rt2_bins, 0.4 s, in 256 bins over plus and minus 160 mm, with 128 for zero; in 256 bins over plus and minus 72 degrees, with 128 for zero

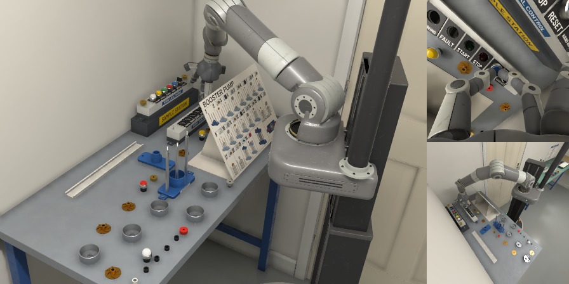R 476 -531 960, 13 -4 -99, 35 -93 8, 3, tips 0 -16 175, 30 122 159, 0 10 179, -30 124 157. Base. Camera 139 1292 1903, 13 -84 -53, -98 -19 6

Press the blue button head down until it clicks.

0 128 128 123 128 128 128 254 128 131 128 128 128 128 128 130 128 128 128 128 128 128 128
